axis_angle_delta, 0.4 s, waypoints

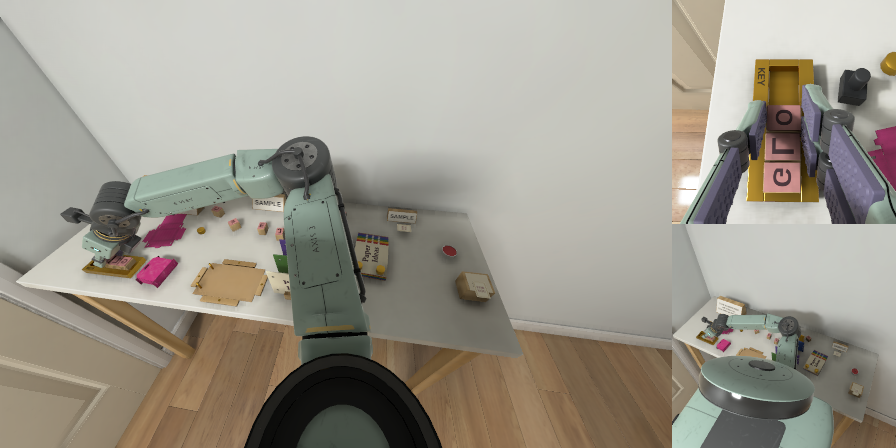R 536 601 49, 2 68 -73, 100 -5 -2, 27. Base. Camera 237 5 504, 70 5 -71, 7 -100 0

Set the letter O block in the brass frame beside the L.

position: -0.1 -0.1 -0.3; rotation: -0.27 -0.96 0.01 1.0; gripper: 0.0
base: 0.0 0.0 0.0
